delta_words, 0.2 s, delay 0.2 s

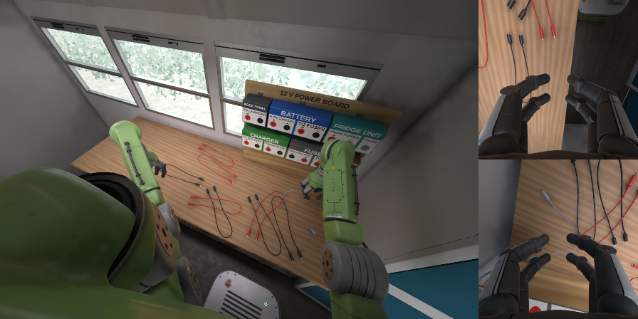R 311 626 339, 2 100 -2, -100 3 4, 26, tips 18 -21 147, 18 21 147, -18 21 147, -18 -21 147. L -363 599 401, 0 100 0, -38 0 -92, 26, tips 18 21 147, 18 -21 147, -18 -21 147, -18 21 147. Base. Camera 821, 0 76 65, 100 0 0

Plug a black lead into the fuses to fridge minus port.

R left 107 down 42 away 31 tipnear 2 ccw 13 open 1t500500500i500500500m500500500r500500500 L near 1 close 1t500499500i500500500m500500500r500500500 B500500500
